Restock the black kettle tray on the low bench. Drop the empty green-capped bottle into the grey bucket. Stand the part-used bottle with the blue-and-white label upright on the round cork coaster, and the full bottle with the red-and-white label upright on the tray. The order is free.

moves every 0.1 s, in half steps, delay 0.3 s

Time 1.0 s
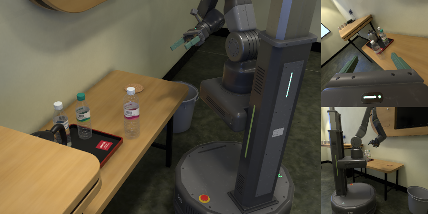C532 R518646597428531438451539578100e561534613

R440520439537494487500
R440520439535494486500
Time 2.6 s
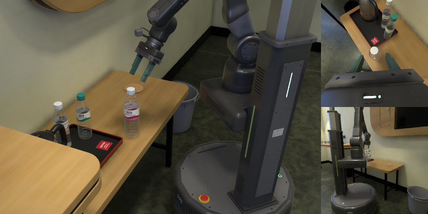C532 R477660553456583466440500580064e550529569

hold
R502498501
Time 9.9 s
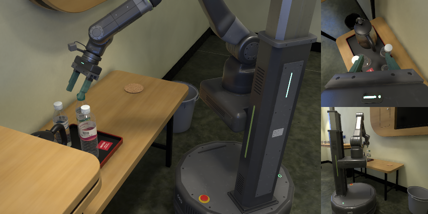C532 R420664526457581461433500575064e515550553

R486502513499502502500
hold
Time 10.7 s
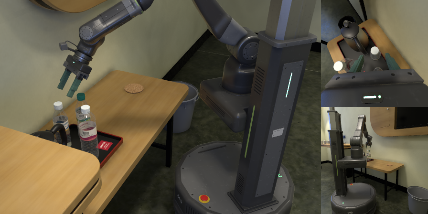C532 R411666533454581463437500577064e508556556

hold
R500498500
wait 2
R502498501
hold
R497506497
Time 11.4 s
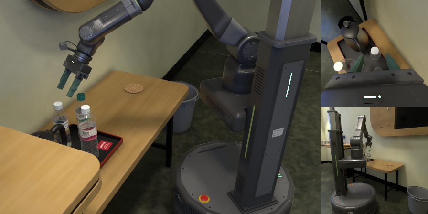C532 R411666533454581463437500577064e508556556

R488522491
R480538482
R475548479
R476546481
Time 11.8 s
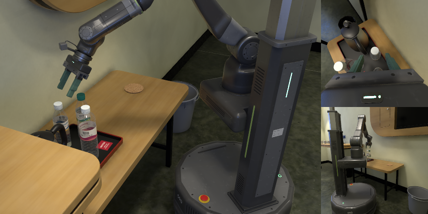C532 R411667533454581463437500577064e508556556

R483534487
R490518491
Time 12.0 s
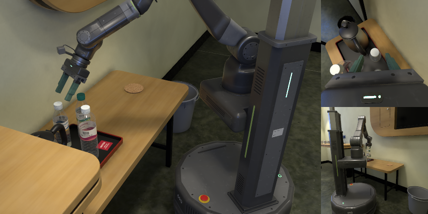C532 R409671531454581463437500577064e505560555

hold
hold
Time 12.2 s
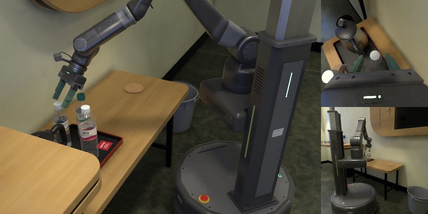C532 R406676529454581463437500577064e502564553

R501498502500500500460
R502498501500500500460
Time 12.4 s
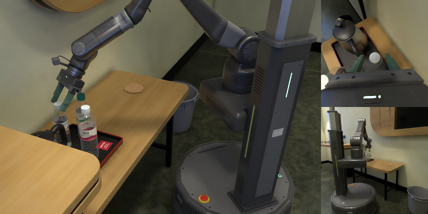C532 R405679528454581463437500577064e500566552

R502498501500500500460
hold
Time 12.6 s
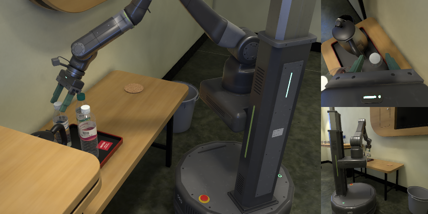C532 R404679527454581463437500577064e500566552

R502498501500500500460
hold
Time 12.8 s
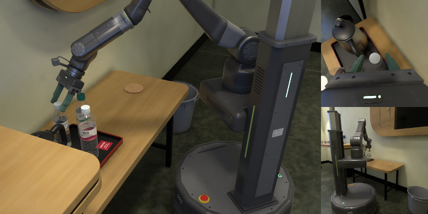C532 R405679527454581463437500577052e500566552

R500496500
R499480502
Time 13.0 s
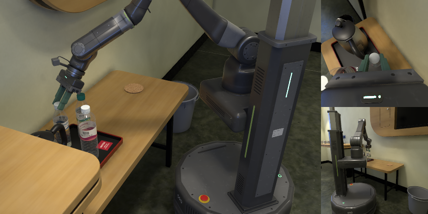C532 R405679527454581463437500577030e500566552

R501462502
R502450501
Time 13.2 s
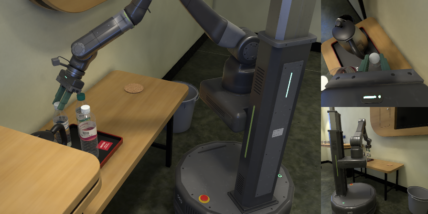C532 R405679527454581463437500578030e500566552

R502454501
R502470501
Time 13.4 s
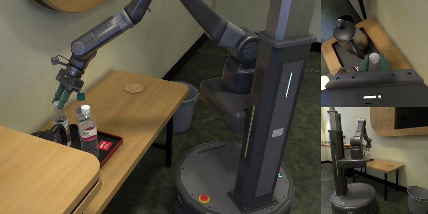C532 R404676527454581463437500577030e500566552

hold
hold
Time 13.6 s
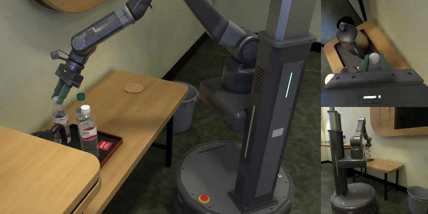C532 R405673528454581463437500578030e502563552

hold
R494498523499504502500
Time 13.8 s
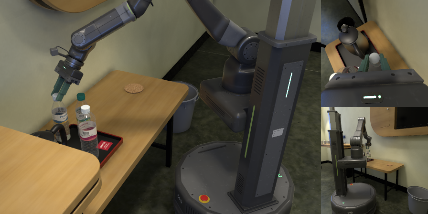C532 R405669527454581463437500578030e504561553

R487496548499508502500
R487496579500512500500
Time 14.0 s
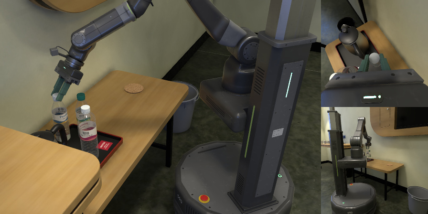C532 R405669527454581463437500577030e504561553

R494496600500516500500
R514498611500518500500
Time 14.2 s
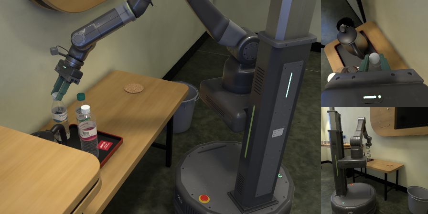C532 R404669530453581464438500579030e504561553

R533498608500516500500
R550498600500514500500
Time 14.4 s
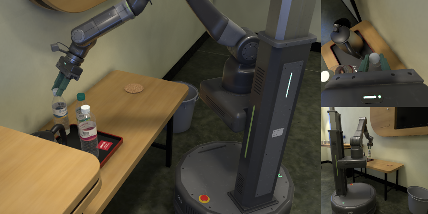C532 R402669540452581466442500582030e503561557

R558498594500516500500
R565498592500516500500
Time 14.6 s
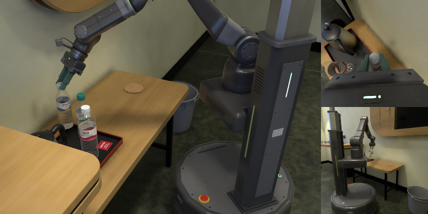C532 R404669551450581469448500585030e504560562

R567498590500516500500
R569498591501516498500
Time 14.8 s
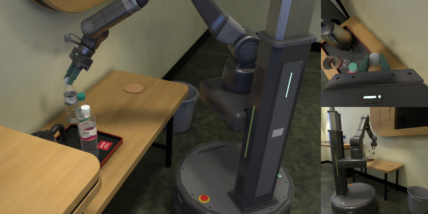C532 R410669562448580471452500588030e506556567

R569498591501516498500
R567498590500516500500
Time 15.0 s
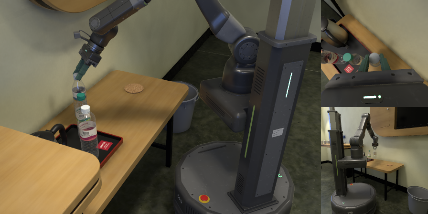C532 R417669572446580475458500591030e510553572

R565498592502518501500
R564498594500520500500
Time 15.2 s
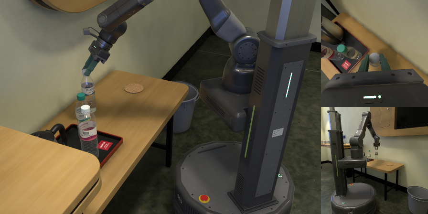C532 R422669579445580477462500592030e513550576

R564500595500520500500
R561498597500520500500
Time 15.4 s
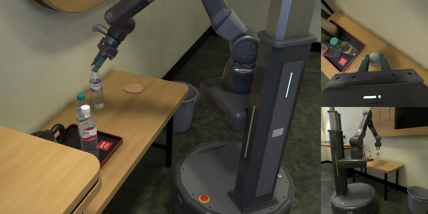C532 R431669591443580481469500595030e517547581

R559498596501522498500
R559498596500524500500
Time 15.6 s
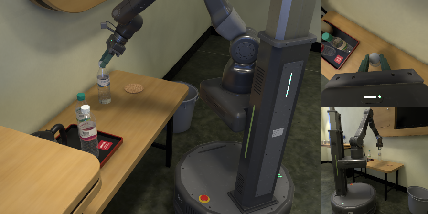C532 R438669601442580486476500597030e520545585

R562498595502522501500
R562498595502522501500
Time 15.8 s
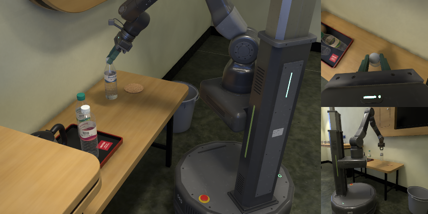C532 R444669612441580490484500599030e523544590

R562500595500524500500
R557506591500522500500
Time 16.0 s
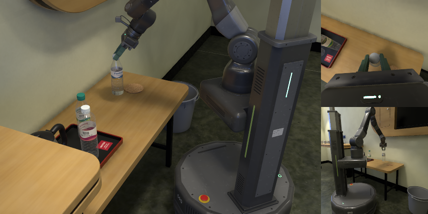C532 R450669622441580495492500600030e527543595

R551514582500520500500
R537528557500514500500
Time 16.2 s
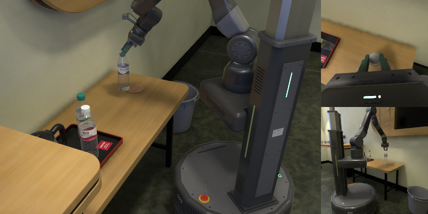C532 R457669632441580500500500600030e530542599

R522538533500508500500
R511534513
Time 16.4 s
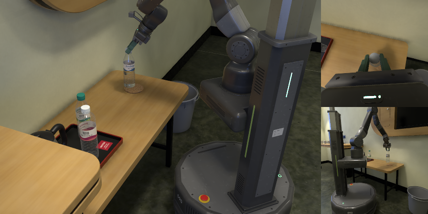C532 R461670640441580504507500600030e532542604

R503520503
R501506498502500501500
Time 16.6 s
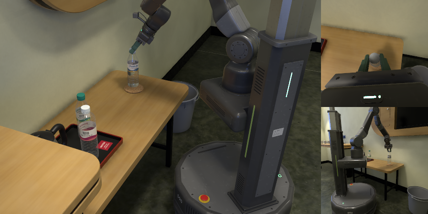C532 R466674647441581507513501599030e532544608

hold
hold
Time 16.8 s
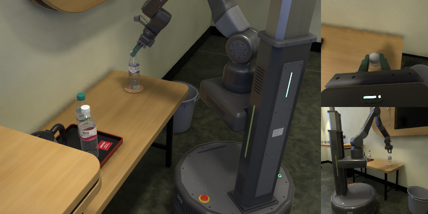C532 R466677649441581508514501599030e531546611

hold
R502502499500500500534
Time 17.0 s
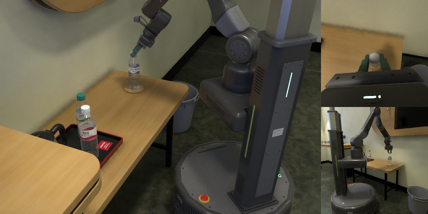C532 R466678649441581508514500599030e530546612

hold
hold
